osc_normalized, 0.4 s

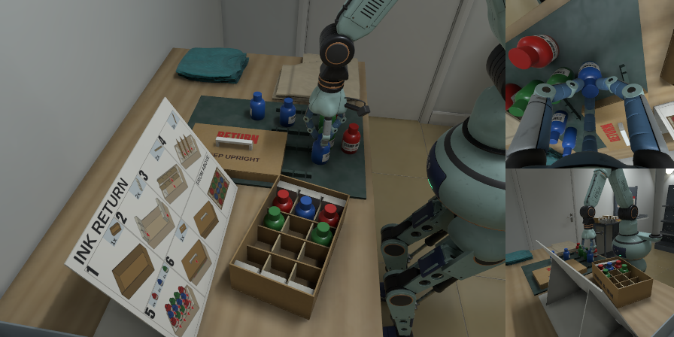R 381 23 92, 0 0 -100, 81 58 0, 21, tips 0 -18 146, 17 9 146, -16 9 146. Base. Camera 418 824 732, 13 -71 -69, -98 -17 -1

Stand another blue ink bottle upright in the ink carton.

[0.005, 0.034, 0.436, 0.000, 0.000, 0.000, 0.91, 0.000, 0.008, 0.001, -0.007, -0.004, -0.005, 0.007, -0.005, -0.006, 0.000, 0.000, 0.000]
